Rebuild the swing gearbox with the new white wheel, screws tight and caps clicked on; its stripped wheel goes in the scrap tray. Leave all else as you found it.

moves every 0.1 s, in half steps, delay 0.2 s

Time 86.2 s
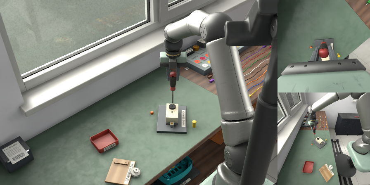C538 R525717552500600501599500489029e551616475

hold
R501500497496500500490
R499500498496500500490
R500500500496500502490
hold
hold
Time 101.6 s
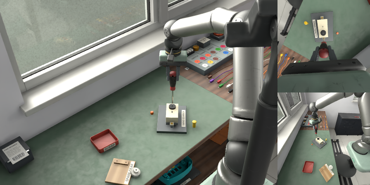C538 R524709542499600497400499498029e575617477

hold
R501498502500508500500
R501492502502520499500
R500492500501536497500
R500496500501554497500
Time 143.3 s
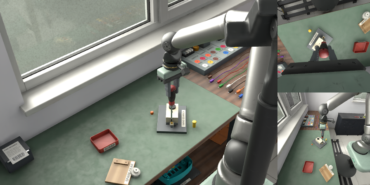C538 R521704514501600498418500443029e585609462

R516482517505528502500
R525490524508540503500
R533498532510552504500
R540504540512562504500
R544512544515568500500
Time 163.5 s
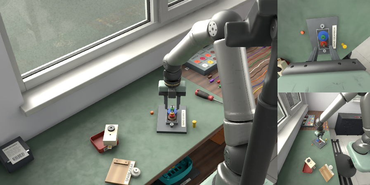C538 R522736525500600500600500490039e556613471

R500544500
R500536500
R499524498
hold
R500502500
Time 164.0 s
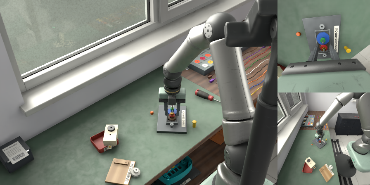C538 R522745525500600499599500490039e553617476

hold
R501500502500500500482
hold
R500500500
hold
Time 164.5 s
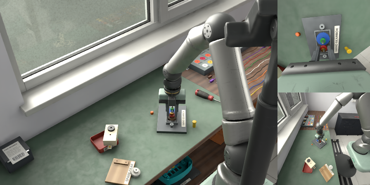C538 R522745525500600499599500490025e553617476

R500500500500500500495
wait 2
R500494500
R500486500
R500474500
R500464500
R497460499
R494464500
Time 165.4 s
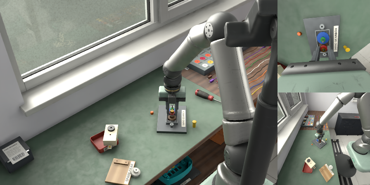C538 R522739525500600500600500490025e555615473

R489476500
R481488501
R467502505e489508511
R457514507e482516520
R448528506e469524526
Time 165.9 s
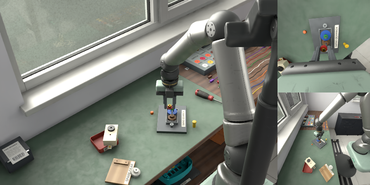C538 R517735525500600500599500490025e554613471

R440538505e460530529
R440546505e457536533
R444550506e458540530
R455550506e464538528
R469544504e472532522
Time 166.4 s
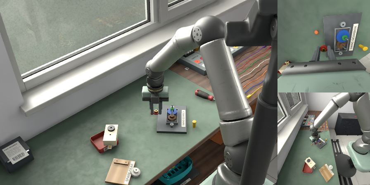C538 R501746527500600499599500490025e543622479

R484534502e481522517
R494526500e489516511
R498518501e494512507
R500514500e496508506
Re497502503
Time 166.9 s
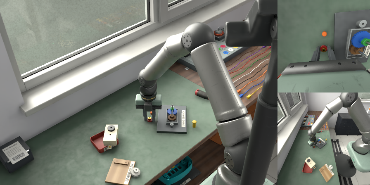C538 R497755528500600499599500490025e538629484

hold
hold
R502502499500500500512
hold
hold
hold
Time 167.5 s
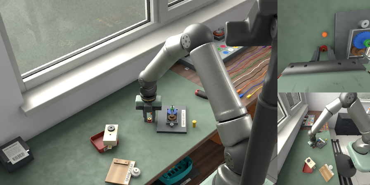C538 R497755527500600500600500490037e538629484

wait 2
R500494500
R502482499
R503464501
R507450501
R521444504
R538440508500500500520
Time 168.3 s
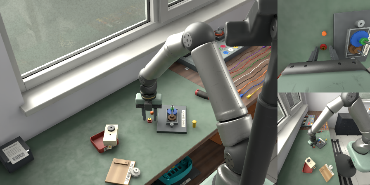C538 R497750528500600500599500490037e540625481

R559442512
R573448515
R573460515
R564474515
R550492512e530494499
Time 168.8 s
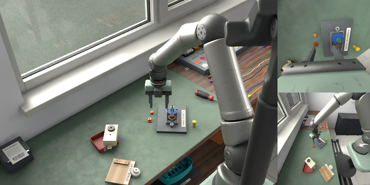C538 R514733531499600500599501490057e552615474

R535506507e521502504
R519514505
R507514501
R503510501
hold
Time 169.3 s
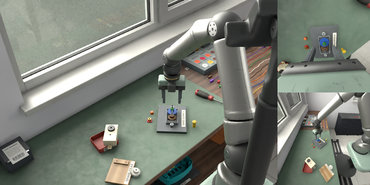C538 R522734533500600500600500490057e557615474

hold
R500500500
hold
R500508500
R500518500
R500532500
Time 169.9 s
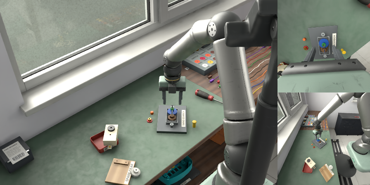C538 R523736533500600500599500490057e556616475

R500542500
R500544500
R500538500
R499526498
R499516498
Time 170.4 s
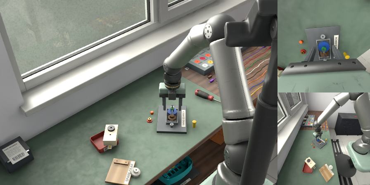C538 R523747533500600500600500490057e554621481

R500508500
hold
hold
R500500500500500500482
hold
hold
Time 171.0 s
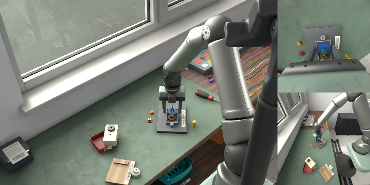C538 R522748533500600500600500490057e554622482

hold
hold
R500500500500500500495
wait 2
R500492500
R500484500
R500472500
R500462500
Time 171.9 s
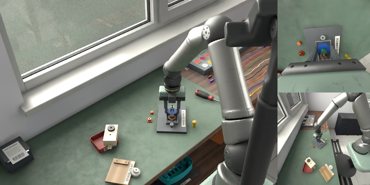C538 R523747533500600500600500490042e554621481

R500450500
R500444500
R502450499
R504464500
R513480499
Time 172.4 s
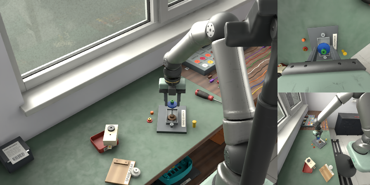C538 R523733533500600500599500490042e556615474

R523490499
R535504496
R545518494
R557530496
R565542495e530508516
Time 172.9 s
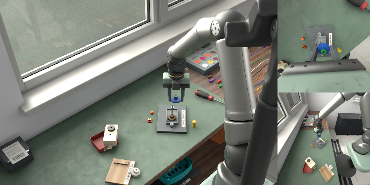C538 R529732532500600500600500490042e560613472

R567550494e530512520
R562554494e524516522
R548550495e518518523
R533546497e512518523
R518538497e504516520
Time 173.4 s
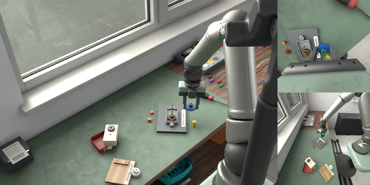C538 R547746531500600500599500490042e567617477

R508528499e499514518
R503518501e498510512
R500514500e497508508
Re498504505
hold
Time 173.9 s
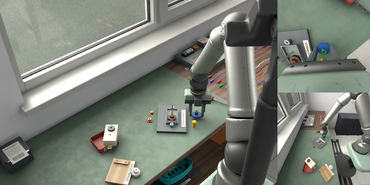C538 R550753530500600500599500490042e567620481

hold
hold
R500502500500500500512
hold
hold
hold
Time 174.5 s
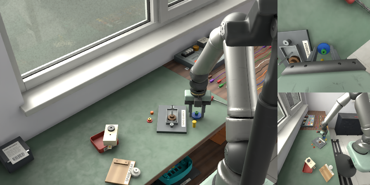C538 R550753530500600500600500490054e567620482

hold
hold
R498490501
R498478501
R500464500
R497454499
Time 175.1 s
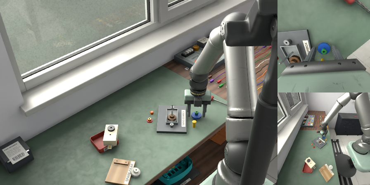C538 R549750530500600500600500490054e567619480

R485448495
R467450494500500500477
R443452489
R422454484
R417464482
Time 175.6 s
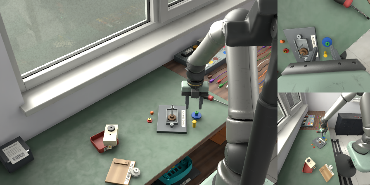C538 R542737529500600500600500490031e565612471

R422476484
R437492489
R453506491e484508509
R474516494e493510514
R490518498
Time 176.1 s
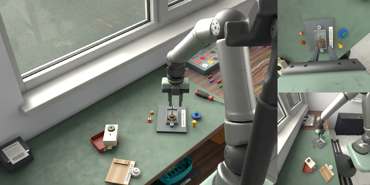C538 R523732525500600500600500490031e557611469

R497512499
hold
hold
R501508502
R501518502
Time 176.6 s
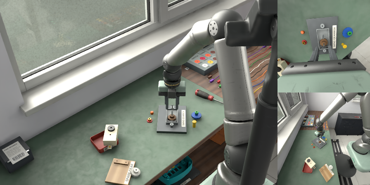C538 R522735525500600500600500490031e556612470

R500532500
R500544500
R500544500
R500536500
R500524500
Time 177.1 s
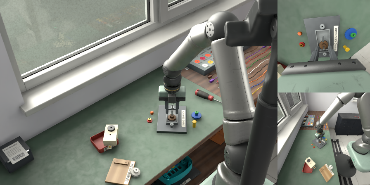C538 R522744525500600500600500490031e554617476

R500516500
R500508500
hold
hold
R500500500500500500482
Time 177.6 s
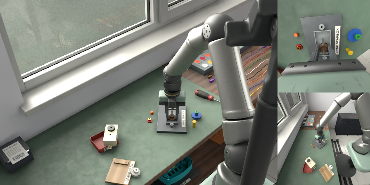C538 R522748525500600500600500490031e553618478

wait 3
R500500500500500500494
hold
hold
R500490500
R500478500
R500460500
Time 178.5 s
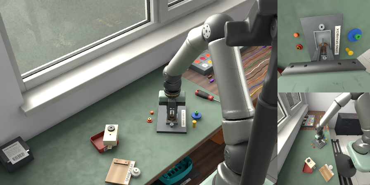C538 R522748525500600500600500490018e553618478

R500448500
R500448500
R498454501499502498500
R490464496499506498500
R476472490500512500500
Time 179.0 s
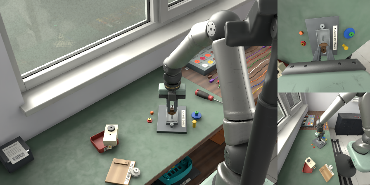C538 R522735525500600500599500490018e556612470

R460480486500522500500
R447484483500530500500
R440490479500534500500
R436494477500536500500
R434500477500538500500e470506495
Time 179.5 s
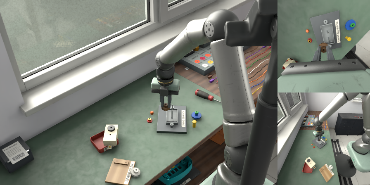C538 R510729521500600500594500467018e549611466

R434500477501538502500
R434502477501536502500
R434504475500536500500
R436504477500536500500
R436502477501536502500
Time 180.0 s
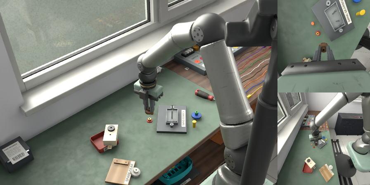C538 R493729515500600500579500439018e539613464

R434502477501538502500
R434504477500538500500
R436502477500536500500
R434502475500536500500
R436504477500536500500
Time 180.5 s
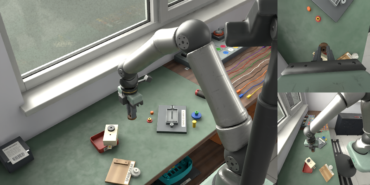C538 R473730508500600500549500413018e528616461

R434504477501538502500
R434506477501538502500
R436508477500536500500
R436510477500536500500e460526493
R439514478500534500500
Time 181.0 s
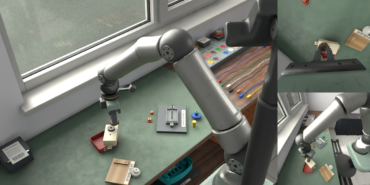C538 R455732501500600500515500401018e515621457

R449520482500530500500
R460526486501522502500
R477530492501512502500
R490532498500506500500
R498528501
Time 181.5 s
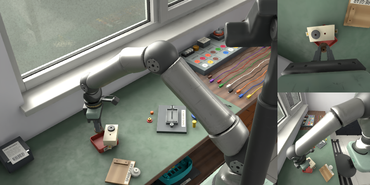C538 R443738496500600500491500400018e506629456

R500522500
R502512499
hold
hold
R500506500
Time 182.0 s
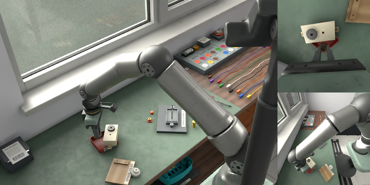C538 R442743496500600500490500400018e504631456

R502514499
R502526499
R502534499
R501532497
R499524498
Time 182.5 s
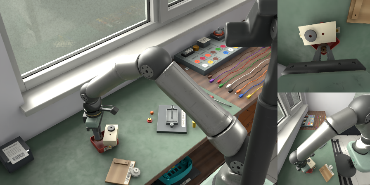C538 R443748496500600500490500400018e503633457

R498516501
R500512500
hold
R500502500
hold
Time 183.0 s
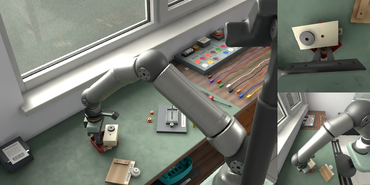C538 R443752496500600500490500400018e501635458

hold
R500502500500500500510
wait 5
R500492500
R500478500
R502458499500498500500
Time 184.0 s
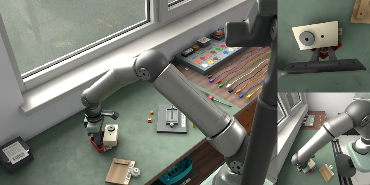C538 R443752496500600500490500400028e501635458

R505444496500494500500
R512440487503488501500
R522448476504480500500
R532458467506468500500
R538470461506460500504e543454478
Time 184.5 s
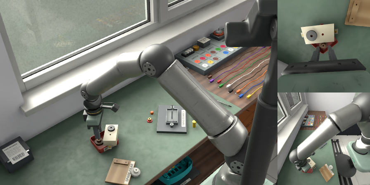C538 R446738493499600502500502400028e508625453

R543484456506458500500e542458481
R544494456507458501500
R542502455507456501500
R542506455508456503500
R543508456506456504500
